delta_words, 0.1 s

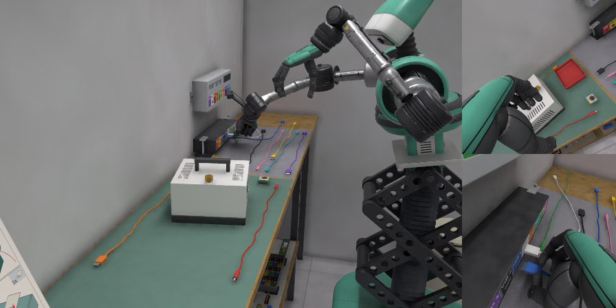R 19 508 1799, -44 89 10, 24 1 97, 5, tips 18 33 107, 18 59 109, 7 45 63, -10 43 56, -22 42 51. L 181 231 1286, 0 100 0, 97 0 -26, 61, tips 15 -9 125, 21 -85 126, 4 -85 125, -12 -86 122, -27 -87 110. Base. Camera 538, 0 30 95, 100 -1 0

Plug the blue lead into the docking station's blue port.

R left 5 tipaway 0 close 5t500510495i502489494m500499500r499500500l500500500 L right 0 open 1t500500500i500501500m500500500r500500500l500500500
